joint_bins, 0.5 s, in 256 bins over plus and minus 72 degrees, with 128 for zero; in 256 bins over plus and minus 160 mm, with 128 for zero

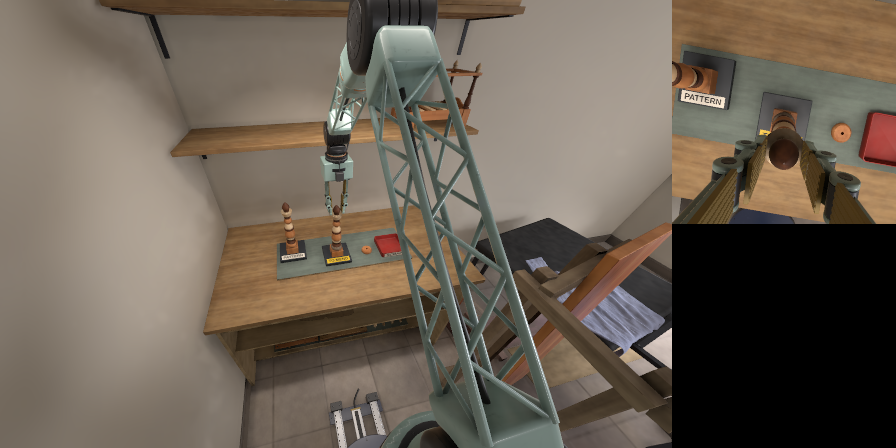R joints 0 46 86 0 48 -1, 909 -3 325, 0 0 -100, 2 -100 0, 44. Torso joints 334. Base. Camera 64 191 934, 76 -17 -63, -22 -98 0

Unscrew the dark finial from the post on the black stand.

128 128 128 128 128 206 63 128 128 128 128
